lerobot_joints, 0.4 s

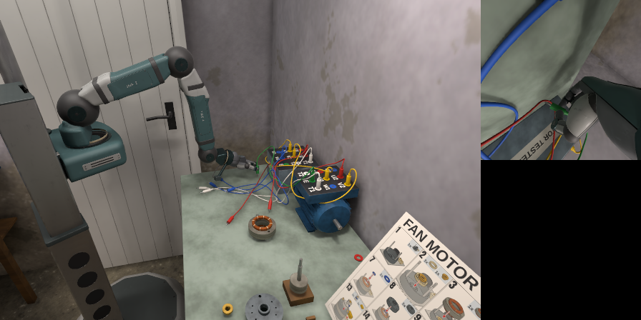R joints 20 66 110 -61 -102, 611 -238 39, 53 -82 -21, 72 57 -40, 0, tips 17 35 106, 19 56 107, 7 45 63. Torso joints 754. Base. Camera -112 -967 657, 56 67 -49, 75 -66 -3
{"j1.pos": 20.0, "j2.pos": 65.5, "j3.pos": 110.0, "j4.pos": -61.3, "j5.pos": -101.9, "grip.pos": 0, "thumb_x.pos": 17.4, "thumb_y.pos": 35.4, "thumb_z.pos": 105.5, "index_x.pos": 18.7, "index_y.pos": 55.9, "index_z.pos": 107.4, "middle_x.pos": 6.6, "middle_y.pos": 44.6, "middle_z.pos": 63.0, "t1.pos": 754.3, "forward.pos": 0.0, "left.pos": 0.0, "turn_left.pos": 0.0}

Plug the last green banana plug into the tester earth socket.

{"j1.pos": 20.4, "j2.pos": 55.0, "j3.pos": 121.6, "j4.pos": -62.3, "j5.pos": -95.6, "grip.pos": 0, "thumb_x.pos": 19.4, "thumb_y.pos": 52.3, "thumb_z.pos": 96.7, "index_x.pos": 21.6, "index_y.pos": 40.9, "index_z.pos": 98.4, "middle_x.pos": 6.6, "middle_y.pos": 44.7, "middle_z.pos": 62.9, "t1.pos": 754.2, "forward.pos": 0.0, "left.pos": 0.0, "turn_left.pos": 0.0}
